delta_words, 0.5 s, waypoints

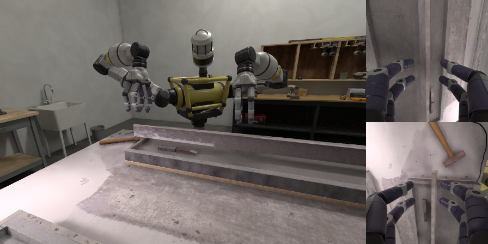R -275 228 1037, -7 96 -25, 35 26 90, 79, tips 29 -52 235, 29 53 235, -29 52 235, -29 -53 235. L 305 260 862, -9 90 -44, -34 -44 -83, 79, tips 29 52 234, 29 -52 234, -29 -52 234, -29 53 234. Camera 488, -1 30 95, 100 3 0

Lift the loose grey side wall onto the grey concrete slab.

R up 19 near 1 tipnear 5 tipleft 1 open 1t500500500i500500500m500500500r500500500 L right 7 up 29 away 37 tipnear 12 cw 1 tipleft 3 open 1t500500500i500499500m500499500r500500500
